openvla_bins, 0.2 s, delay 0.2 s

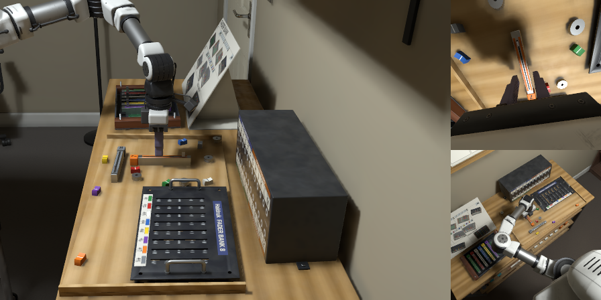R -176 -4 1346, -5 89 45, 8 45 -89, 30. Base. Camera 1462, 5 -89 -45

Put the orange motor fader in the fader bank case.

127 135 132 128 128 128 70 128 128 128
